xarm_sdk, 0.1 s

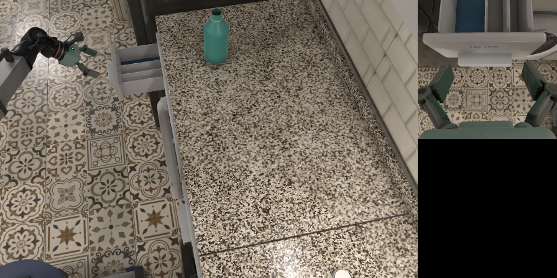R 518 693 843, 72 2 -70, 3 -100 0, 96. Base. Camera 736 -315 1902, 10 50 -86, 98 -20 0
arm.set_servo_cartesian([518.1, 693.1, 843.2, -180.0, -45.9, 1.9])
arm.set_gripper_position(850)
base.move(0.0, 0.0, 0.0)

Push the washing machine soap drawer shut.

arm.set_servo_cartesian([518.0, 699.4, 804.3, -179.8, -44.9, -0.2])
base.move(-0.1, 0.0, 0.0)
